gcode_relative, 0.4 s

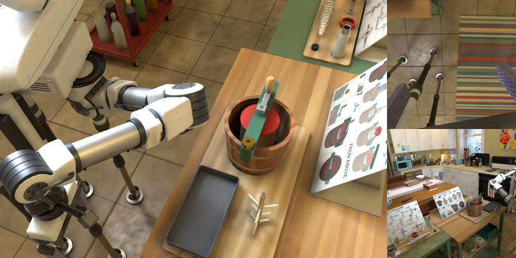R 358 -399 276, 0 0 -100, 0 -100 0, 110. Camera 687 -621 987, -15 57 -81, 98 18 -5

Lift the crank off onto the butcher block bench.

G91 G1 X0.0 Y0.0 Z11.4
